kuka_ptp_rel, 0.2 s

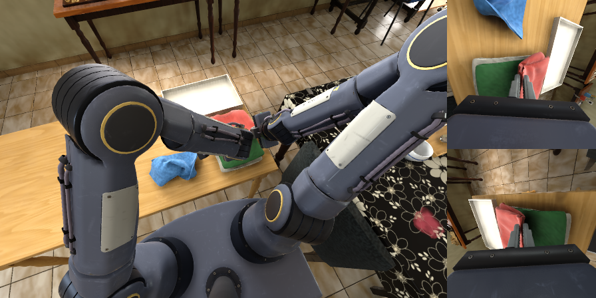R joints 30 15 15 142 -148 18 32, 384 -269 111, 56 1 -83, -83 -1 -56, 7. L joints -56 55 4 106 -73 44 29, 381 -137 112, 56 1 -83, 83 1 56, 7. Torso joints 510. Base. Camera 34 -23 725, 45 -16 -88, -33 -94 0

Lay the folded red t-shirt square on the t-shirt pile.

R: PTP_REL {A1 -0.15, A2 1.26, A3 -0.92, A4 0.62, A5 0.39, A6 0.83, A7 -1.00}
R: GRIP(4.6)
L: PTP_REL {A1 0.29, A2 0.82, A3 0.61, A4 0.23, A5 0.92, A6 -0.54, A7 -0.08}
L: GRIP(4.3)
